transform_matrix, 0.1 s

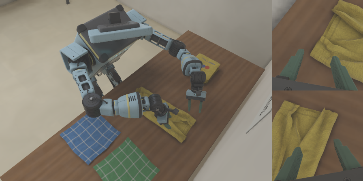R 680 -110 901, 37 30 -88, 58 -81 -4, 61. L 740 83 871, 41 -42 -81, -89 -37 -26, 52. Base. Camera 879 -669 1903, -39 47 -79, 74 67 4
right matrix: 0.726 0.579 0.372 0.680 0.494 -0.815 0.304 -0.110 0.479 -0.037 -0.877 0.901; gripper: 0.061
left matrix: 0.192 -0.891 0.410 0.740 -0.827 -0.372 -0.421 0.083 0.528 -0.258 -0.809 0.871; gripper: 0.052
base: 0.000 0.000 0.000

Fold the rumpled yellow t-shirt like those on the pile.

right matrix: 0.674 0.622 0.399 0.709 0.516 -0.782 0.349 -0.109 0.529 -0.030 -0.848 0.880; gripper: 0.055
left matrix: 0.311 -0.854 0.416 0.745 -0.754 -0.489 -0.439 0.080 0.578 -0.177 -0.796 0.858; gripper: 0.048
